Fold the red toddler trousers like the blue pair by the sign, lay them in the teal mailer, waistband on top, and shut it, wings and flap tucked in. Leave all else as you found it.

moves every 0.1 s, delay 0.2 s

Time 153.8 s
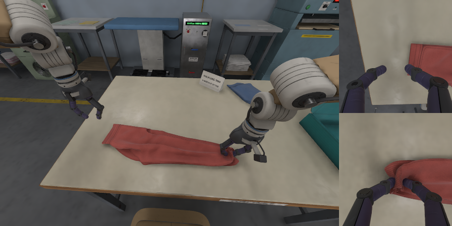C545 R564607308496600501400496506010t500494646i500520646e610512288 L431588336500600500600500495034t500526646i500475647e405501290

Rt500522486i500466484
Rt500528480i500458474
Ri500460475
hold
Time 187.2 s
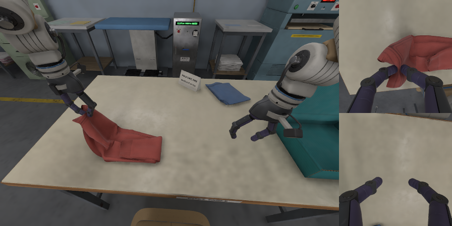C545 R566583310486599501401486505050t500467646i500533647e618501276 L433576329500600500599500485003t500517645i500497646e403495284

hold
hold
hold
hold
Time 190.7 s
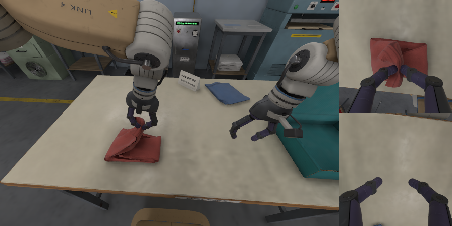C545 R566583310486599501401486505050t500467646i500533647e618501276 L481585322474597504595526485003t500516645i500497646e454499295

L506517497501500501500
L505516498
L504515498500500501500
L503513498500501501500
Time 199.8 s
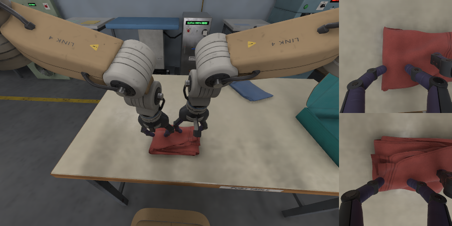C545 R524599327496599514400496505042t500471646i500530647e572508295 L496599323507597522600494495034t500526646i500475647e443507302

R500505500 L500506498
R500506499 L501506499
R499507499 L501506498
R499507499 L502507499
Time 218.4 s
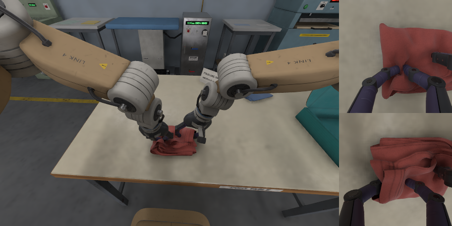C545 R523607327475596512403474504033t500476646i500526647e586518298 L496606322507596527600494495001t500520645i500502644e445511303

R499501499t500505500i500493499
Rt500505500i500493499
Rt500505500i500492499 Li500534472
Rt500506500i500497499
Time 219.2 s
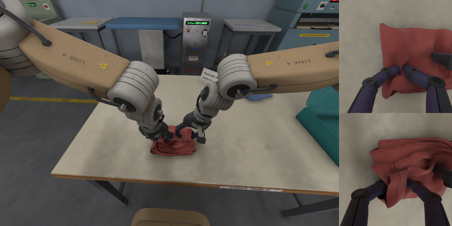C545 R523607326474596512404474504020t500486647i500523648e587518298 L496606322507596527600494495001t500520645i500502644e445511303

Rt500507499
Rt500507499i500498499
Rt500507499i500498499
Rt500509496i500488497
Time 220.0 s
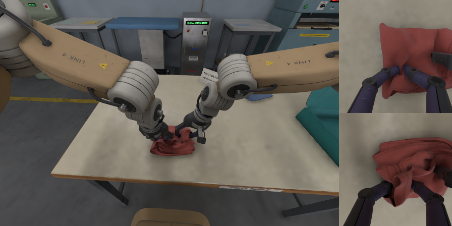C545 R523607326475596512404474505011t500496646i500524646e587518298 L496606322507596527600494495001t500520645i500502644e445511303

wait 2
R501496499 L499497500
R501492499 L499492500
R501489500 L499489500
R500487500e498490497 L500487500
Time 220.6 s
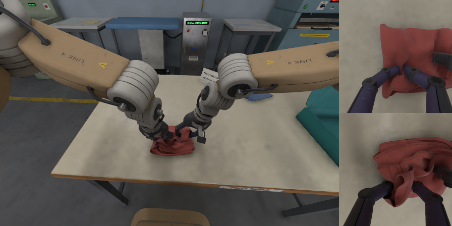C545 R523607326474596512404474505007t500498644i500522645e587518298 L496605322507596527600494495001t500520645i500502644e445511303

R500484500 L500484500
R500483500 L500483500
R500482501 L500482501
R500482501 L500482501
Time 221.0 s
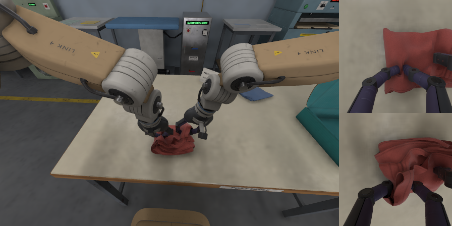C545 R523600327475596512404474505007t500498644i500522645e587514296 L496599322507596527600494495001t500520645i500502644e444507302

R500481501 L500481501
R500480500 L500480500
R499480500 L500480501
R499481501 L500480501
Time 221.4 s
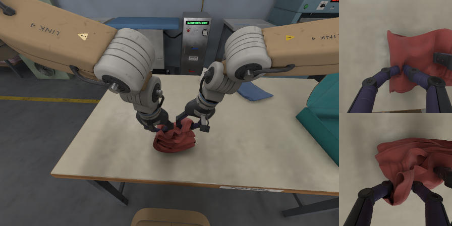C545 R523593327475596512404474505007t500498644i500522645e587510295 L496592323507596527600494495001t500520645i500502644e443503300

R500481501 L499481500
R500481501 L499481500
R500482500 L500482500
R500483500 L500483501
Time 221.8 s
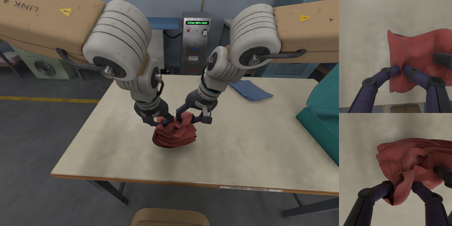C545 R523586328475596512404474505007t500498644i500522645e587506293 L496584324507596527600494495001t500520645i500502644e441499297

R500484500 L499485501
R500485500 L499485500
R500488500 L500487499
R500490500 L500489500
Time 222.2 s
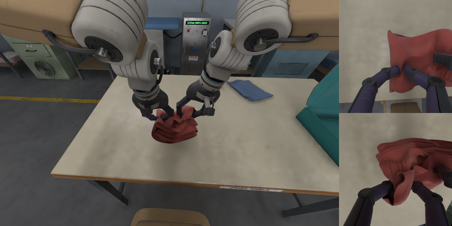C545 R523579329475596512404474505007t500498644i500522646e587502291 L496578325507596527600494495001t500520645i500502644e441496295

R500493500
L500497499
hold
hold
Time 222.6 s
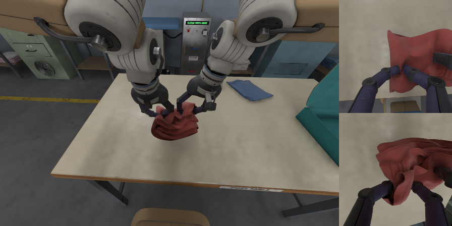C545 R523576329475596512404474505007t500498644i500522646e586500290 L496574325507596527600494495001t500520645i500502644e440494294

hold
hold
R500499498
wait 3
R501495502 L499495502
R501492505 L500492506
R500490507 L500490508
R500490508 L500490507
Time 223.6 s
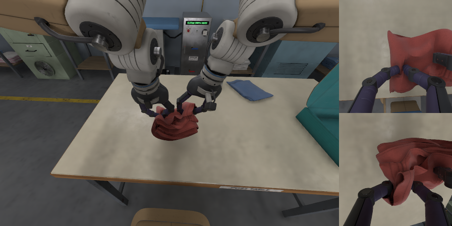C545 R523575329475596512404474505007t500498644i500522646e586500290 L496574325507596527600494495001t500520645i500502644e441494294

R501490507 L500490507
R501491507e493495498 L500490507
R500491507 L500490507
R500491506 L500491506
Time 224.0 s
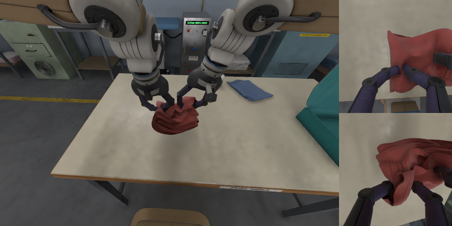C545 R523572333475596512404474505007t500498644i500522646e584499289 L496570329507596527600494495001t500520645i500502644e441492293

R500493504 L500494503
L500497500
hold
hold
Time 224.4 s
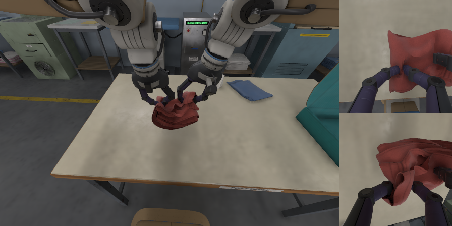C545 R523569336475596512404474505007t500498644i500522646e582497289 L496568332507596527600494495001t500520645i500502644e442492292

hold
hold
L500499498
hold
hold
L500499499
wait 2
B500497500
B500492500
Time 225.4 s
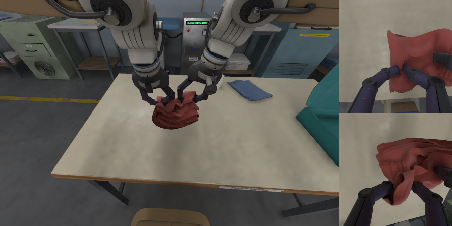C545 R523569336475596512404474505007t500498644i500522646e581497289 L496568332507596527600494495001t500520645i500502644e442492292

B500485500
B500478500
B500472501
B499466501
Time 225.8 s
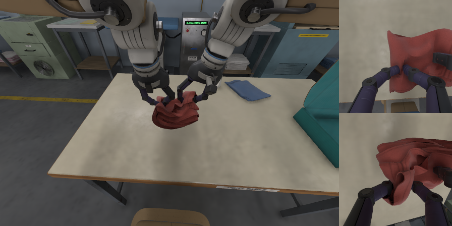C545 R524569336475596512403474505007t500498644i500522646e581497289 L497568332507596527600494495001t500520645i500502644e442492292

B499459500
B500454500
B500449501
B500445501
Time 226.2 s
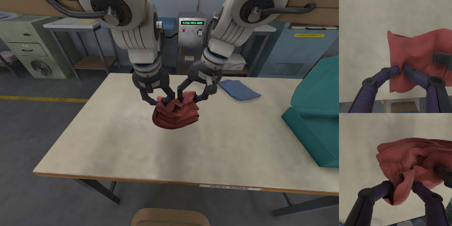C545 R524569336475596512403474505007t500498644i500522646e582497289 L497568332507596527600494495001t500520645i500502644e443492292

B499439500
B499435500
B500433501
B500431501
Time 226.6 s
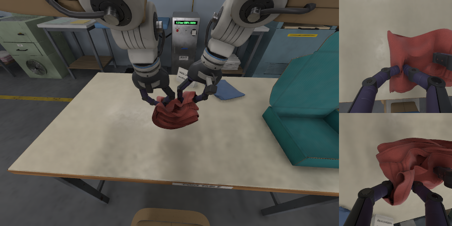C545 R524569336475596512403474505007t500498644i500522646e578497289 L497568332507596527600494495001t500520645i500502644e439492292

B499427501
B499426501
B500423501
B500423500
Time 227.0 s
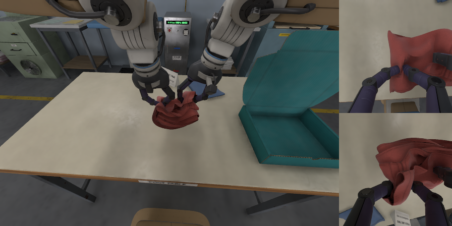C545 R523569336475596512403474505007t500498644i500522646e578497289 L496568332507596527600494495001t500520645i500502644e439492292

B499425500
B499425501
B500425501
B500428501
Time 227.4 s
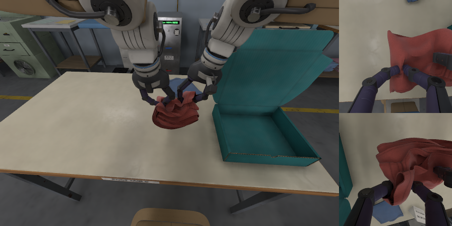C545 R523569336475596512403474505007t500498644i500522646e578497289 L496568332507596527600494495001t500520645i500502643e438492292

B499428501
B499432501
B500435500
B500439500
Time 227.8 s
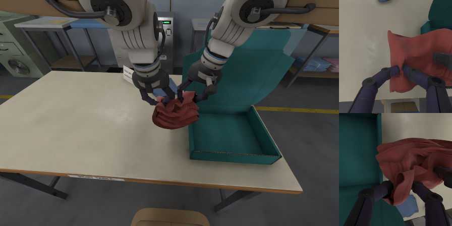C545 R523569336475596512404474505007t500498644i500522646e578497289 L496568332507596527600495495001t500520645i500502643e439492292

B499443501
B499449501
B500454500
B500459500
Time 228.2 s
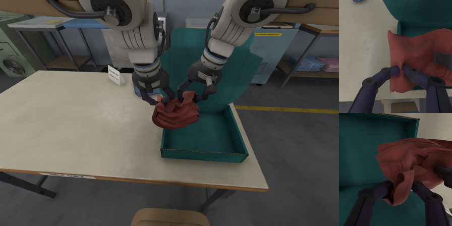C545 R523569336475596512404474505007t500498644i500522646e578497289 L496568332506596527600495495001t500520645i500502643e439492292

B500465501
B500471501
B500478500
B500484500
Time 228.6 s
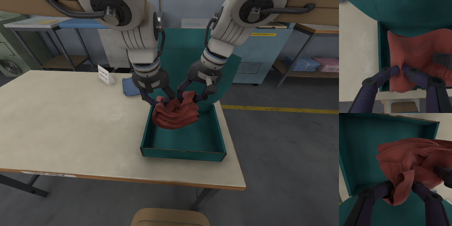C545 R523569336475596512404474505007t500498644i500522646e579497289 L496568332506596527600495495001t500520645i500502643e440492292

B500490500
hold
hold
hold
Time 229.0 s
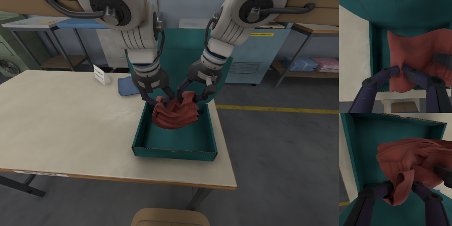C545 R523569336475596512404474505007t500498644i500522646e581497289 L496568332506596527600495495001t500520645i500502643e441492292

hold
hold
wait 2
R500503498 L499503498
R500507497 L499508497e501502502
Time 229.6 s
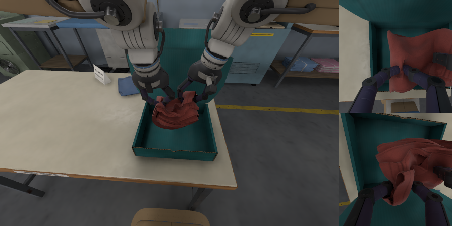C545 R523569336475596512404474505007t500498644i500522646e581497289 L496568332507596527600494495001t500520645i500502643e442492292

R499510497 L500511497
R499512497 L500511497
R500513497 L499512497
R500514497 L499514497
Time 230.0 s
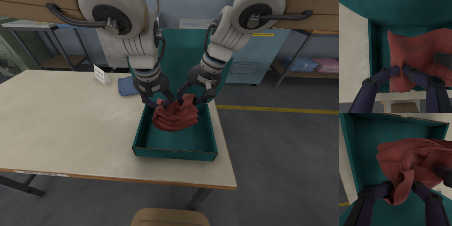C545 R523572336475596512404474505007t500498644i500522646e582499290 L496571331507596527600494495001t500520645i500502643e442492293

R500515497 L500515498
R500515497 L500515498
R500515498 L500515497
R500515498 L499516498
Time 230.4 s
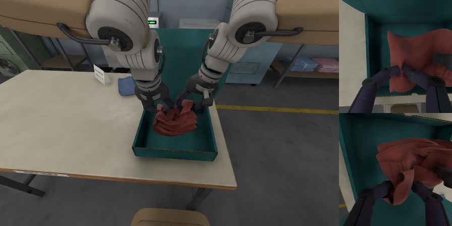C545 R523579335475596512403474505007t500498644i500522646e583502291 L496577331506596527600495495001t500520645i500502643e442496295

R500516498 L499516498
R500515498 L499515498
R500515499 L500515499
R501515499 L500515499
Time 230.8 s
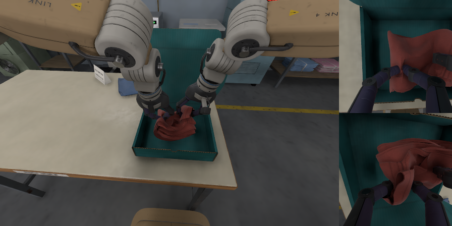C545 R523586335475596512404474505007t500498644i500522646e584506293 L496585330506596527600495495001t500520645i500502643e443499297

R501514499 L500514499
R500513499 L499513499
R500513500 L499512500
R500512500 L500512501
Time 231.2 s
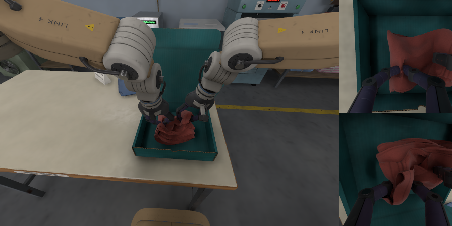C545 R523593335475596512404474505007t500498644i500522646e584510295 L496591330507596527600494495001t500520645i500502643e443503300

R501511502 L500512502
R501511502 L500511502
R501510502e496505502 L499510502
R501509502 L499509502
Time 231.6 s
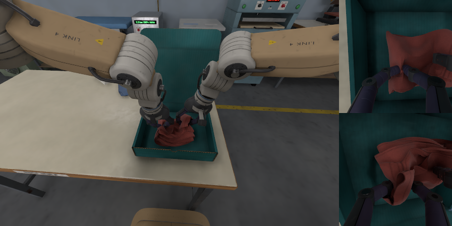C545 R523598335475596512404474505007t500498644i500522646e584514297 L496597331507596527600494495001t500520645i500502643e444507301

R501508503 L500508502
R501507503 L500507503
R501506503 L500507504
R500505503 L499506503
